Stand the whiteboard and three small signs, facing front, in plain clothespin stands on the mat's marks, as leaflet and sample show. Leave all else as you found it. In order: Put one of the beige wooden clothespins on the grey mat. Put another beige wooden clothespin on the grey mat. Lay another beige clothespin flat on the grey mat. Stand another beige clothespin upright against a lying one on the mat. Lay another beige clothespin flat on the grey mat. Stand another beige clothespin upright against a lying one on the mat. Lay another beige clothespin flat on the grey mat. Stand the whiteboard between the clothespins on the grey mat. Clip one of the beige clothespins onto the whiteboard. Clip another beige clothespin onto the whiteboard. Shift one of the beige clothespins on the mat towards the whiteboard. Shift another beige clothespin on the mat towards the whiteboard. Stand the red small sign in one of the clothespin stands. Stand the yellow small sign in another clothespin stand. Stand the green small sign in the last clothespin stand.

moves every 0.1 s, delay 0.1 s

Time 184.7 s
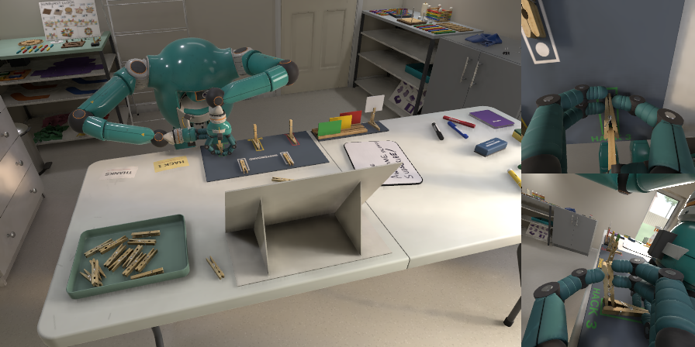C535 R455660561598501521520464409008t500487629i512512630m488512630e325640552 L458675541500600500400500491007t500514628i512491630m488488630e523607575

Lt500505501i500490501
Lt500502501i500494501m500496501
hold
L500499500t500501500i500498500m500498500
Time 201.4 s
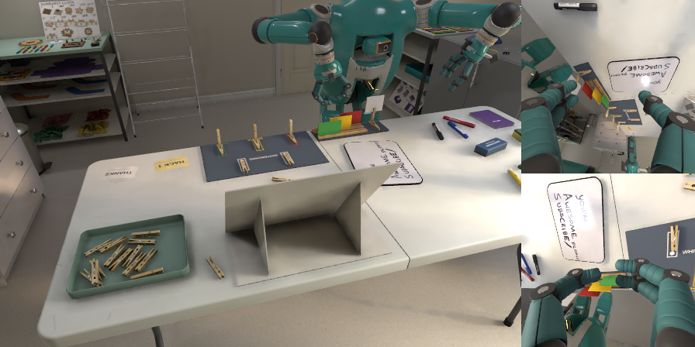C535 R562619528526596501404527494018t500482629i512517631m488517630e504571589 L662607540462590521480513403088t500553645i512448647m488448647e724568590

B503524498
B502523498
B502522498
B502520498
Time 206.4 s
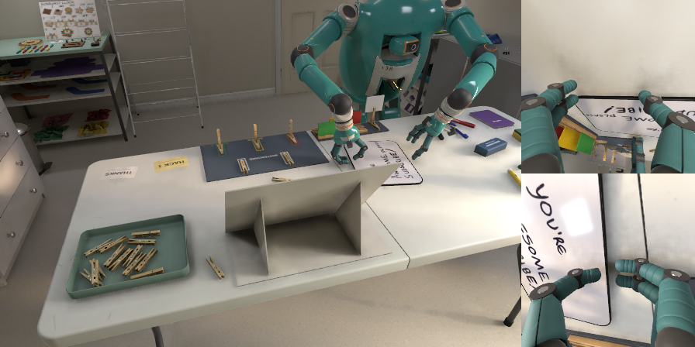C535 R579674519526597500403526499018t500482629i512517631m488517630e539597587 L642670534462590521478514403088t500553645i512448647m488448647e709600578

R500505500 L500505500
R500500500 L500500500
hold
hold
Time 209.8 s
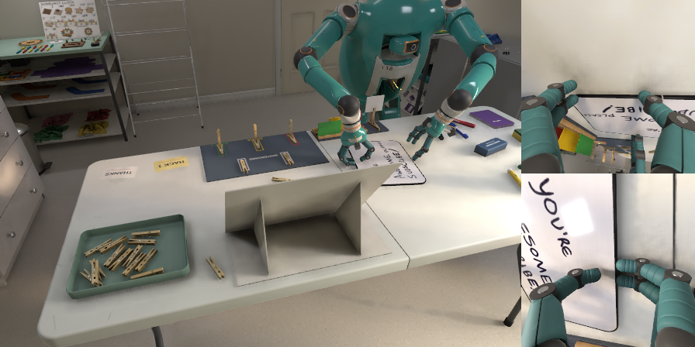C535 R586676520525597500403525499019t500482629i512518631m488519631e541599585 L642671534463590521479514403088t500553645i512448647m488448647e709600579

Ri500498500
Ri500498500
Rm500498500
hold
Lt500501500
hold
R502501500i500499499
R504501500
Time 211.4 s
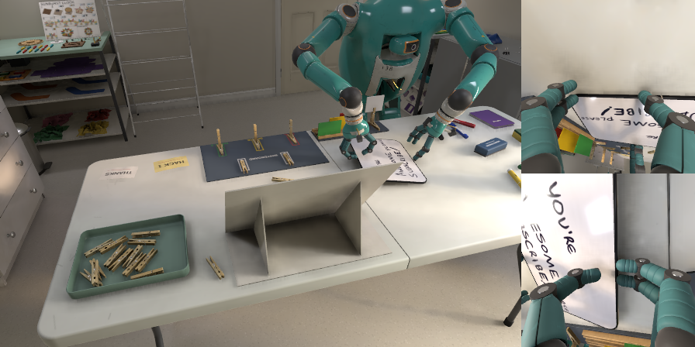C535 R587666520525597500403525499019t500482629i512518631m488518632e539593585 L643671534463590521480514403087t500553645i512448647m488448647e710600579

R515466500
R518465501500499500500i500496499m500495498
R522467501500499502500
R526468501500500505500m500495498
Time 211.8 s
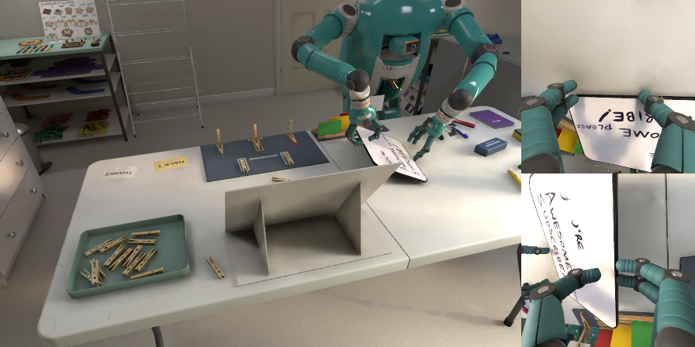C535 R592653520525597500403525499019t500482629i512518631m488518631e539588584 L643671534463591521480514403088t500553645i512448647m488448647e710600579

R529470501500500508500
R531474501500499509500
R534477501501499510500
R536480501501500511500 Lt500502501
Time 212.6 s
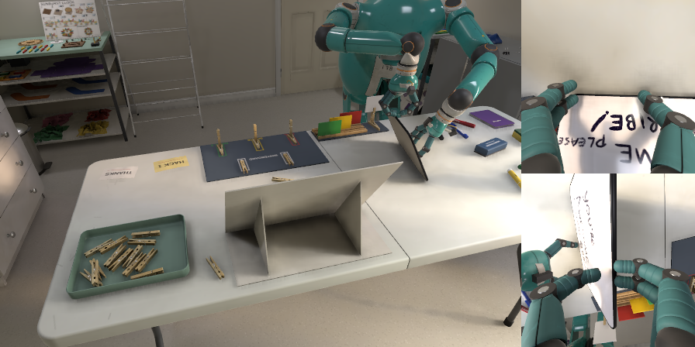C535 R617628520495600499400495498015t500482629i512514629m488515629e566574569 L643670534463591520481514403087t500553646i512448647m488448647e710600579

R538496502501500511500i500501503m500499502 L504497501
R536499501501500511500i500502503m500500502 L515492501t500503499
R533501501500500510500i500503504m500501503 L533484500t500500499
R531503501500500509500i500504504m500502503 L546478500
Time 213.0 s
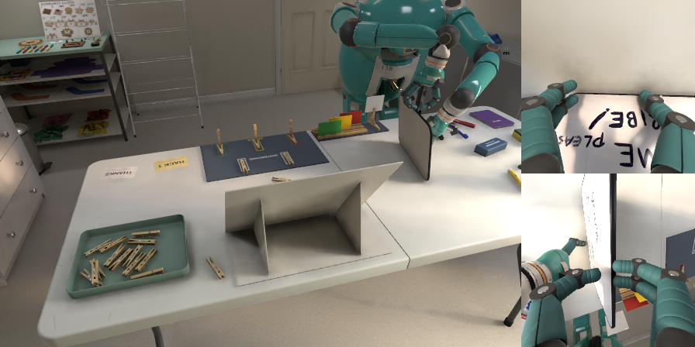C535 R632624521479598499402479498014t500482629i512514629m488514629e587570566 L647668534463590521479514403090t500555646i512448647m488448647e718598579

R526504502500500508500i500504504m500502503e539496502 L552478500t500498500
R520505502500500506500i500504503m500502502e532493503 L551483500
R515505501500500505500i500504503m500503502e527496504 L542490500
R511505500500500505500 L529496500
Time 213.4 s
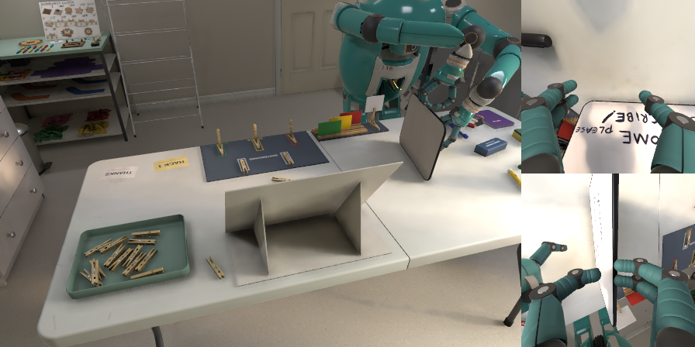C535 R643624521469595499405469498017t500482629i512516631m488516631e603567567 L669660534462590521479514403088t500553645i512448647m488448647e735594582

R506505500500500513500i500503502 L516500500
R503504500500501521500
R502502500499500517500m500501501
R500501500499500508500
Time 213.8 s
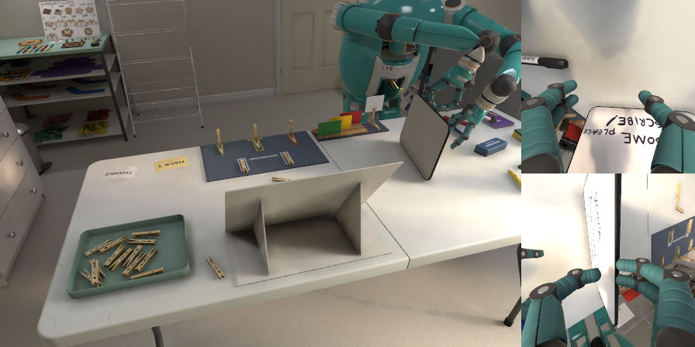C535 R645624521452588499412452498019t500482629i512519632m488518632e617569571 L675659535462590521479514403088t500553646i512448647m488448647e738594583

Ri500499499
Ri500498498m500499499
Ri500498498
hold
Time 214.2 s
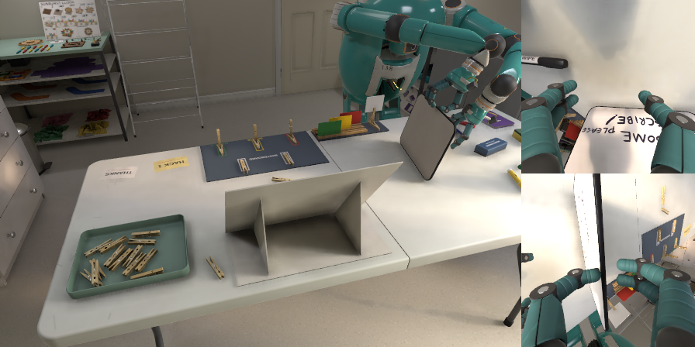C535 R645624521446584498416446499019t500482629i512518632m488518632e621570572 L675659534463590521479514403088t500553646i512448647m488448647e738594583

hold
hold
R499506500500500496500
R498511500501500491500
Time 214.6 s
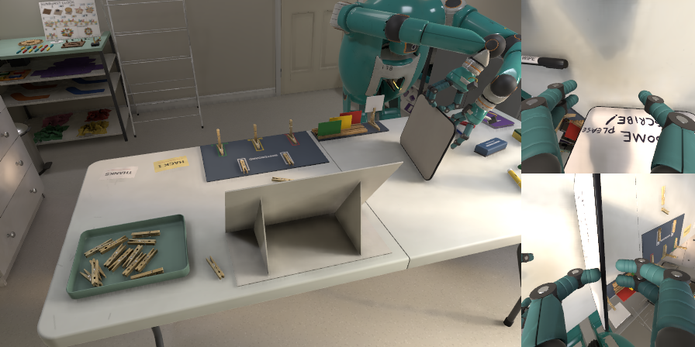C535 R645625521448585498415448499018t500482629i512518631m488517631e619570572 L675659535462590521479514403088t500553646i512448647m488448647e738594583

R497512499501500484500
R498509498501500478500
R498506499501500477500
R499505500501500479500t500503500i500495500m500495500
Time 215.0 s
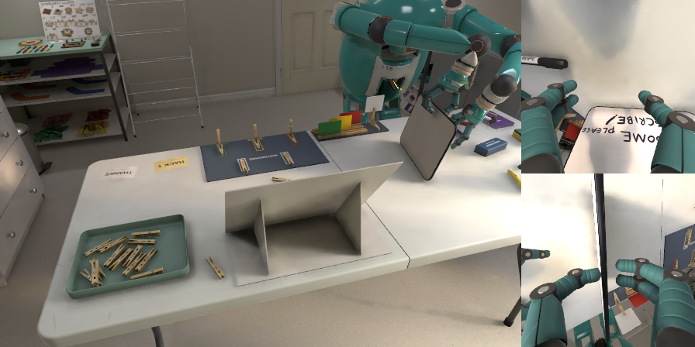C535 R645629521470595499405470498018t500482629i512517631m488517631e606570568 L675659534462590521479514403088t500553646i512448647m488448647e738594583

R500503500501500486500t500504500
Rt500504500i500495500m500494500
Rt500503500i500495499m500494499
Rt500503500i500495500m500494500
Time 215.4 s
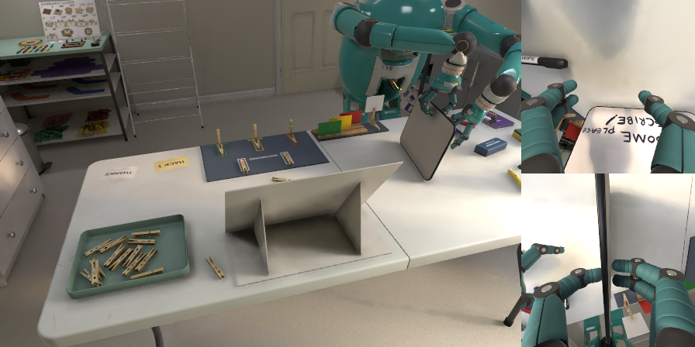C535 R645630521486599500401486498008t500486630i512512631m488511631e593572566 L675659535462590521479514403088t500553646i512448647m488448647e738594583

Rt500503500i500495500m500495500
Rt500501500i500495500m500495500
Rt500500499i500500499m500499499
Rt500507495i500495496m500494496
Rt500515490i500490493m500489492
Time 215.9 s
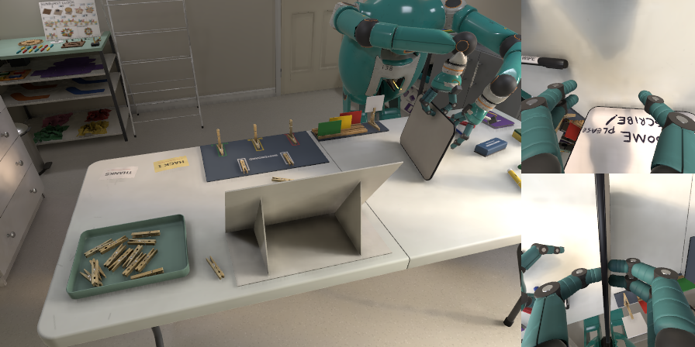C535 R645630521486599500401486498003t500487629i512508630m488507631e593572566 L675659535462590521479514403088t500553646i512448647m488448647e738594583

Rt500518487i500486491m500486490
hold
Rt500517488i500486492m500484490
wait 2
R500492500 L505495500t500492500i500508499m500508499
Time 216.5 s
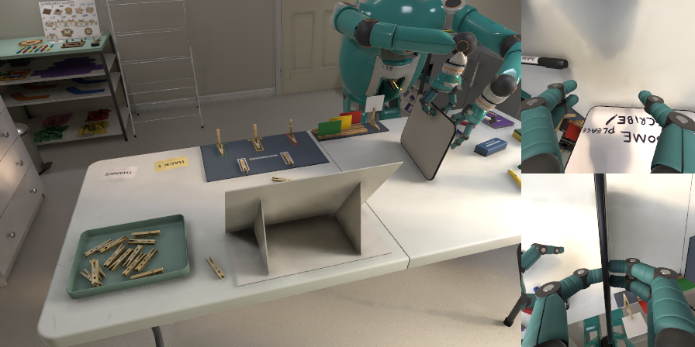C535 R645630521486599500401486498001t500489629i512507630m488507630e593572566 L675659535462590521479514403088t500553646i512448647m488448647e738594583

R499482501500499500500 L510489501t500488495i500512494m500512494
R499472502500495499500 L517486503498503500500i500512492m500513492
R498467504501490499500 L523488506496508500500t500493494i500514486m500514486
R497466506503483499500 L526492508491520501500t500494492i500512489m500512489
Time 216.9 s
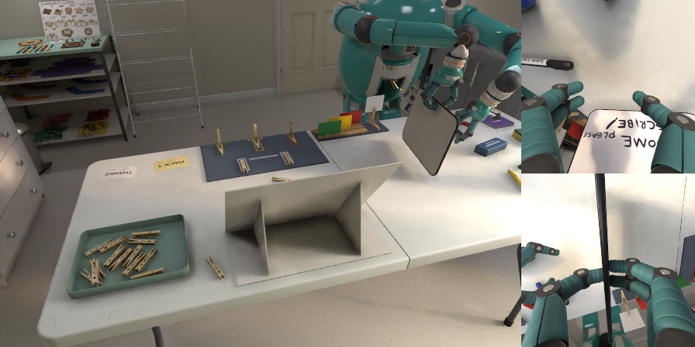C535 R645622521487599500401487493001t500489629i512507630m488507631e592566566 L680655535463591520476512404063t500542641i512462640m488462640e744590585

R497466507503477498500 L526496509485533502500t500489489i500511493m500510493
R495467507503474498500 L526500509483539502500i500509498m500509498
R495466508503473498500e490479503 L526502510484540501500t500494495i500506499m500506499
R495466509503474498500e491477504 L526503511485541500500t500496499i500505500m500505500
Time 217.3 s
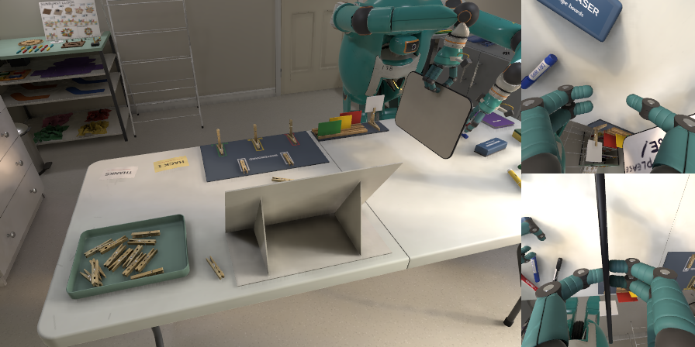C535 R643607524489599500409490459001t500489629i512507630m488507631e588558567 L692654539470594517433492426038t500530630i512476631m488475631e753589591

R495467509503474498500e491474506 L526503511485541500500t500495500i500504500m500504500
R495466509503474498500e492473508 L526503510486541500500t500493500
R494468510502474498500e492476507 L526504511488541499500t500496499i500501499m500501499
R493469512502474498500e489475509 L526503510489542498500t500492497i500505498m500505498
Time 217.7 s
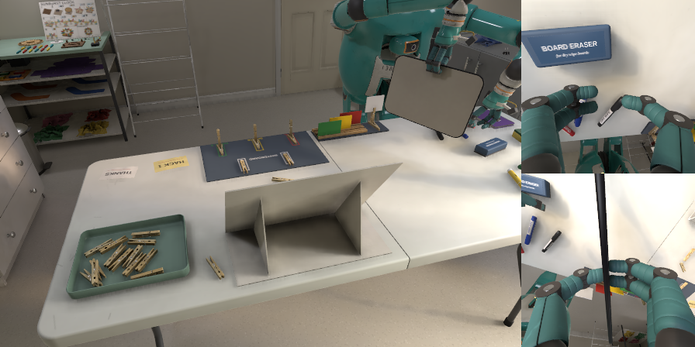C535 R641592528493600500432495427001t500489629i512507630m488507631e583547570 L703655544479597512404481481027t500524629i512480631m488480631e761587597

R491472515502474498500e486476510 L526505511490543497500t500501500i500501500m500501500
R490473520502474498500e482479511 L526503511490542497500t500497499i500504499m500504499
R488477523501474498500e477487510 L526502510491542497500t500501501i500498501m500498501
R486483525501474498500e475491509 L526504511493542496500
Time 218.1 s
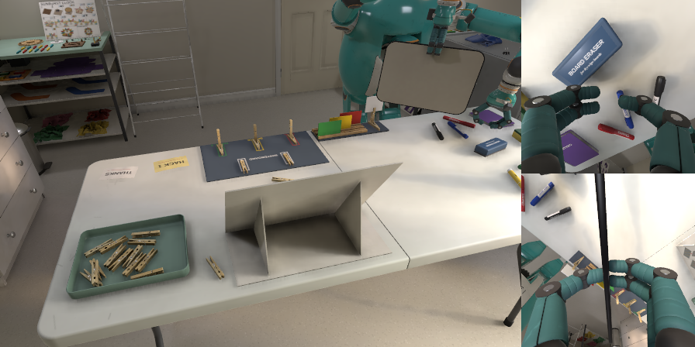C535 R637581534496600500461498408001t500489629i512507630m488507631e578539574 L714656548487599507408486538022t500522628i512482630m488482630e766585602

R485485526501475498500e474488513 L525504510493542496500
R486489525501477499500e478490511 L523504509495539496500t500500501
R488490522501480499500e482494509 L520501508496533496500
R491495516501485499500 L515503507498524496500
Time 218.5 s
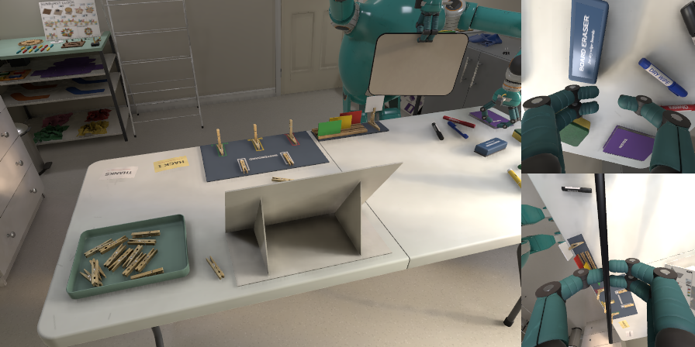C535 R631574547499600499502499400001t500489629i512507630m488507631e565534579 L726658552497600502452497588024t500521629i512481630m488480630e773581609

R494496510501491499500 L510503504499516497500
R497496505 L505499500499508499500
R499499501501499500500 L501500500
hold
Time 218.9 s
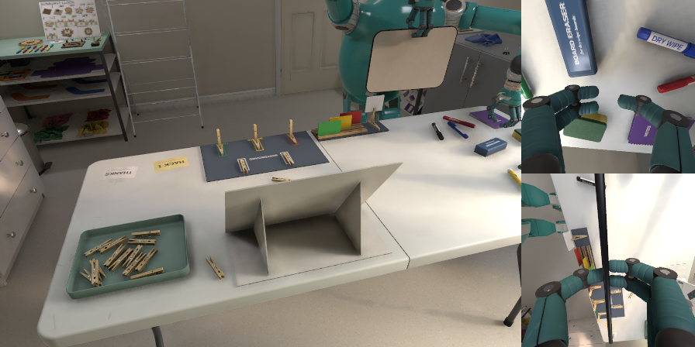C535 R628573550500600500513500401001t500489629i512507630m488507631e562535580 L729658554500600500471500596024t500521630i512480630m488480630e774581611

hold
hold
B500499500
B501496498
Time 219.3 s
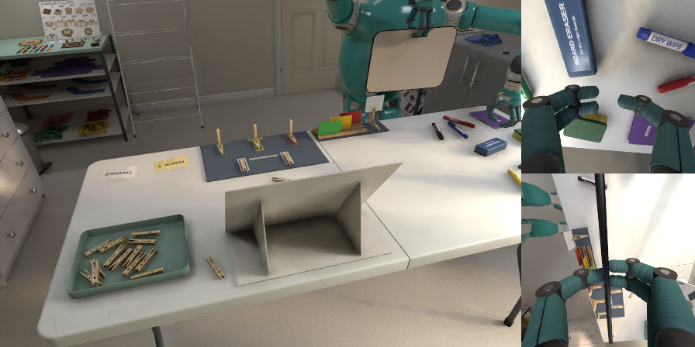C535 R628573550500600500514500401001t500489629i512507630m488507631e562535580 L729659554500600500471500596024t500521630i512480630m488480630e774581611

B502492496
B503488494
B505484492
B506480490
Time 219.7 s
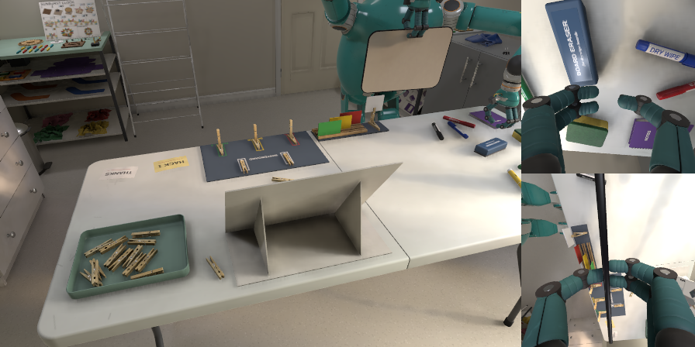C535 R622573549500600500512500401001t500489629i512507630m488507631e556535580 L723659551500600500472500596024t500521630i512480630m488480630e768581607

B506477488
B507473486
R499500501 B508471485
B508468484
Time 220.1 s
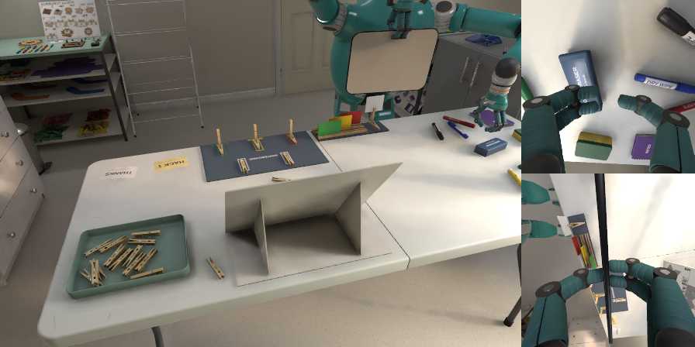C535 R606573546500600500508500400001t500489629i512507630m488507631e542535580 L707659544500600500476500597024t500521630i512480630m488480630e754581598

B509466483
B509464482
B510463482
B510462481
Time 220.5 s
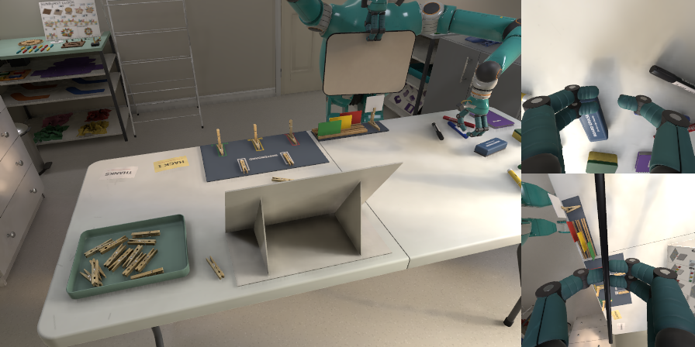C535 R587573544500600500503500400001t500489629i512507630m488507631e527535580 L688659537500600500481500598024t500521630i512480630m488480630e740581590

B510462481
B510462481
B509463481
Rt500517489i500486491m500484489 B509464482
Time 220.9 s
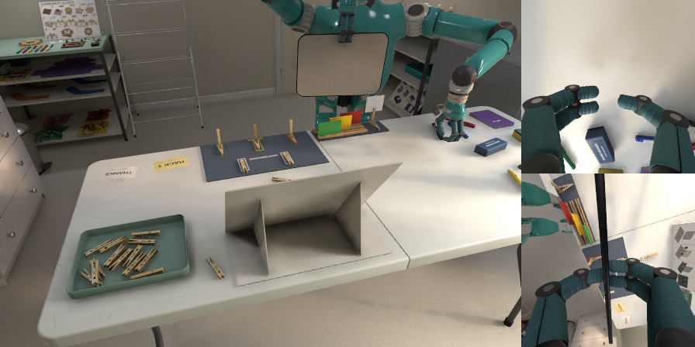C535 R561573542500600500497500400001t500489629i512507630m488507631e501535583 L661659529500600500487500599024t500521630i512480630m488480630e714581577

B509465482
B509467483
B508469484
B507472487
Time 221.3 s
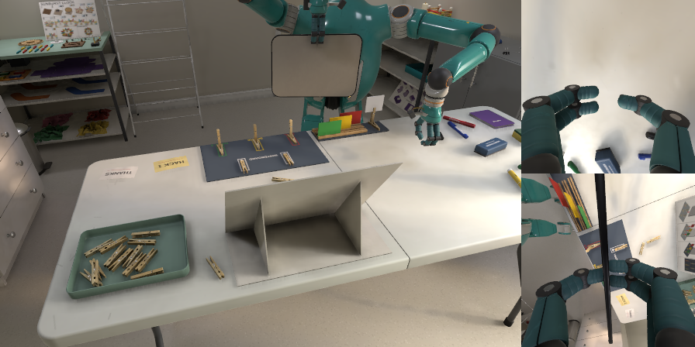C535 R540573542500600500492500400001t500489629i512507630m488507631e482535585 L639659523500600500492500600024t500521630i512480630m488480630e695581569

B507475488
B506479489
B505482491
B504486493
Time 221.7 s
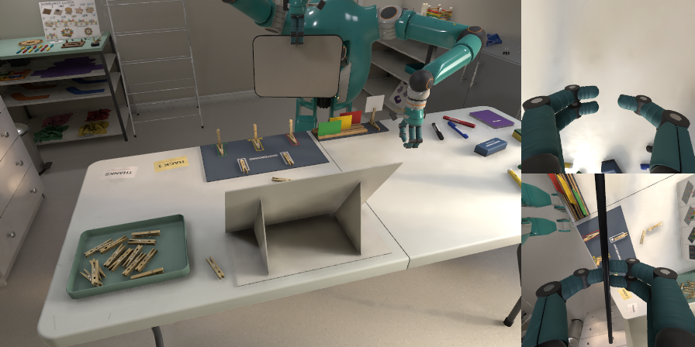C535 R526573542500600500488500401001t500489629i512507630m488507631e470535588 L625659521500600500496500600024t500521630i512480630m488480630e683581564

B503490495
B501494497
hold
B502497498
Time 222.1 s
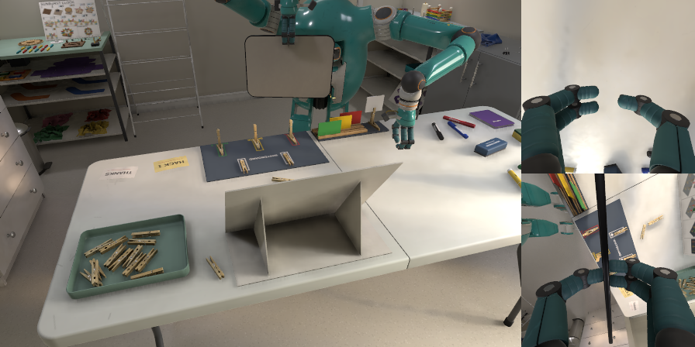C535 R522573543500600500487500401001t500489629i512507630m488507631e467535589 L621659520500600500497500600024t500521630i512480630m488480630e679581563

B505493496
B507488493
B509483490
Rm500483487 B512479488
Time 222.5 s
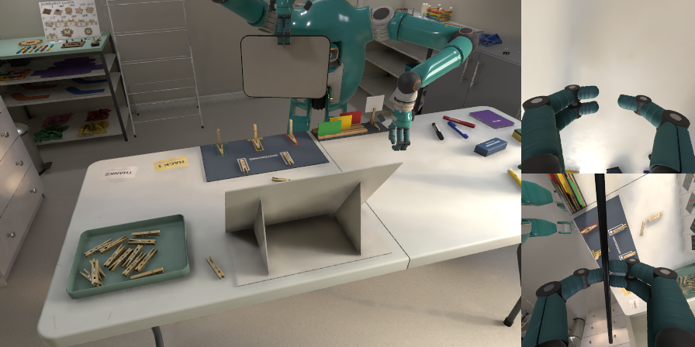C535 R515573542500600500485500401001t500489629i512507630m488507631e460535589 L613659517500600500499500600024t500521630i512480630m488480630e672581559

B514475487
B516472485
B517469483
B519467481
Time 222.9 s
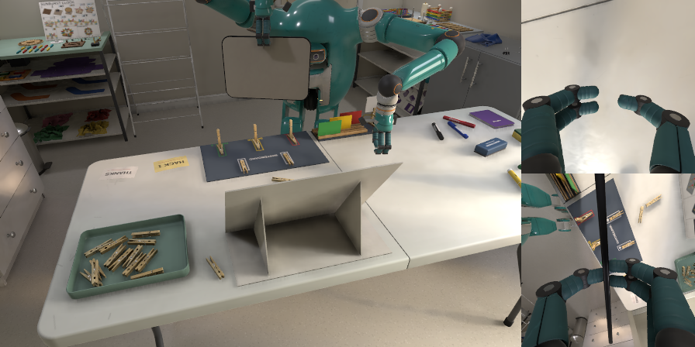C535 R500573541500600500482500402001t500489629i512507630m488507631e449535589 L597659512500600500502500600024t500521630i512480630m488480630e660581553

B520465480
B521463479
B521462479
B521462479
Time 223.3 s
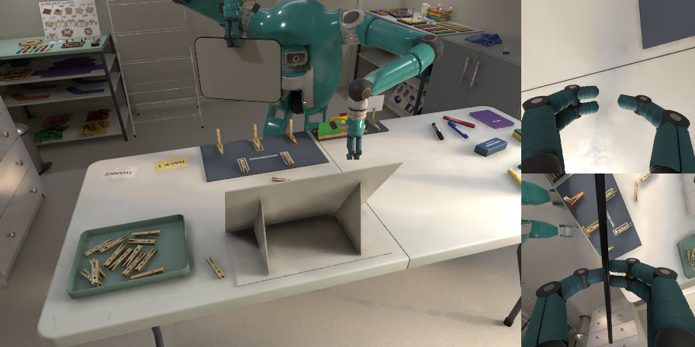C535 R473573539500600500475500403001t500489629i512507630m488507631e424535592 L568659504500600500509500600024t500521630i512480630m488480630e631581540

B521462479
B521463479
B520465480
B519467481
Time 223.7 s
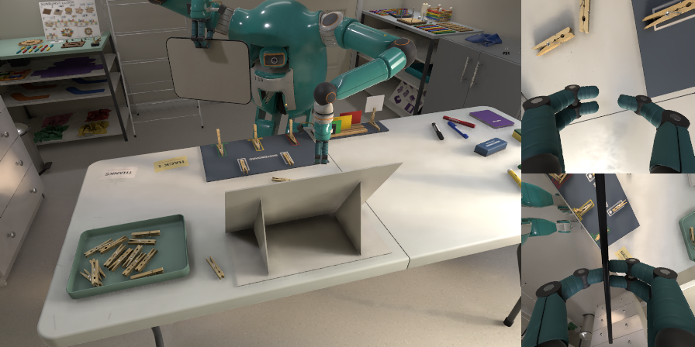C535 R448573540500600500469500405001t500489629i512507630m488507631e402535596 L541659499500600500516500599024t500521630i512480630m488480630e606581531

B517469482
B516472484
B514476486
B512480489
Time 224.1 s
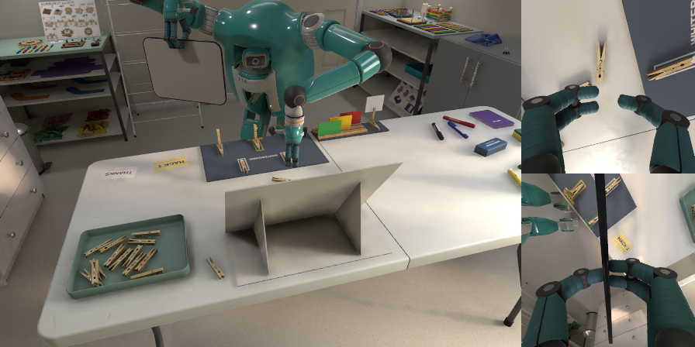C535 R429573542500600500464500407001t500489629i512507630m488507631e386535600 L519658496500600500521500598024t500521630i512480630m488480630e586581524

B509483491
B507488493
B505492495
hold
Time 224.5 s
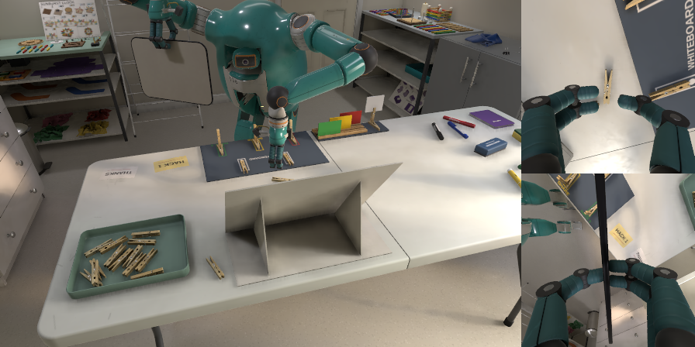C535 R421573543500600500462500408001t500489629i512507630m488507631e379535602 L510658495500600500523500597024t500521630i512480630m488480630e577581522

hold
hold
hold
hold
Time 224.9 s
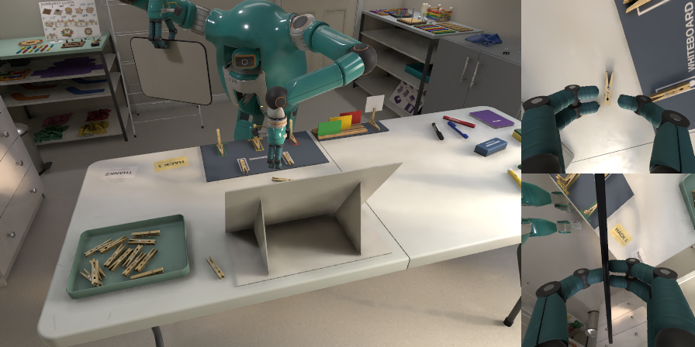C535 R421573543500600500462500408001t500489629i512507630m488507631e379535602 L510659495500600500523500597024t500521630i512480630m488480630e577581522

hold
hold
hold
L498525501
L496546502500501500500
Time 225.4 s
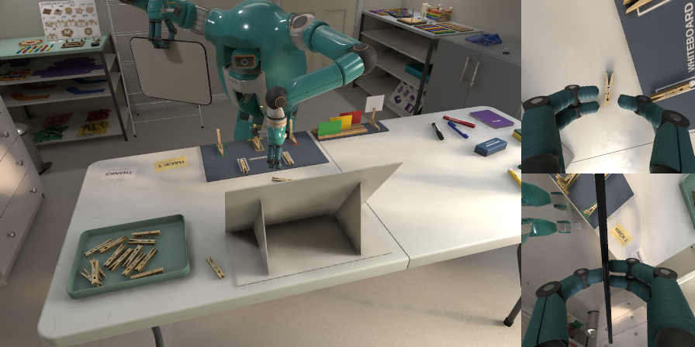C535 R421573543500600500462500408001t500489629i512507630m488507631e379535602 L510659495500600500523500597024t500521630i512480630m488480630e576583522

L497536502
hold
L500500500
hold
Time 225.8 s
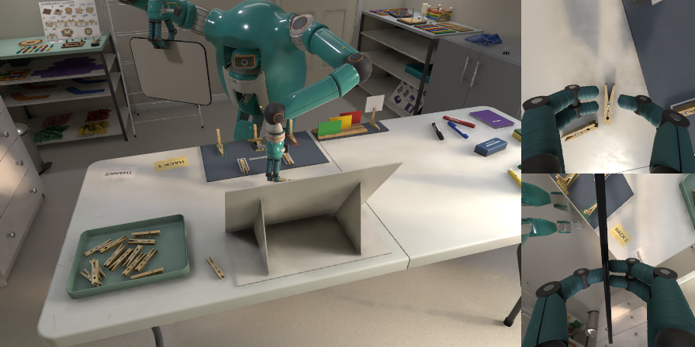C535 R421573543500600500462500408001t500489629i512507630m488507631e379535602 L509671496500600500524500597024t500521630i512480630m488480630e574588522

hold
hold
L500501501
L499502501
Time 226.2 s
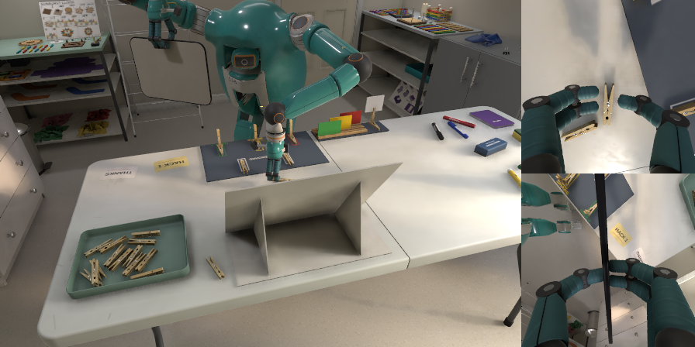C535 R421573543500600500462500408001t500489629i512507630m488507631e379535602 L509671496500600500524500597024t500521630i512480630m488480630e574588522

L499503502
L499504502
L499504502
L499503501
